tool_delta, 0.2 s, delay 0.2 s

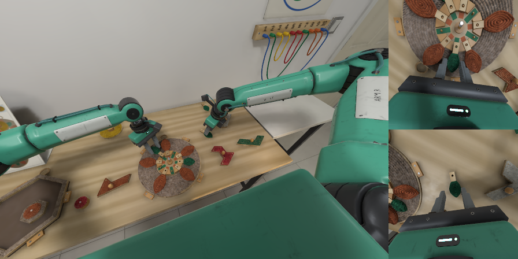R 75 493 430, -20 97 14, 62 2 79, 40. L -180 496 322, 20 97 -14, -57 0 -82, 31. Base. Camera 1343, 0 75 66, 100 0 0

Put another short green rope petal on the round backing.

R496504522500500497508 L498501511500500499497 B500500500
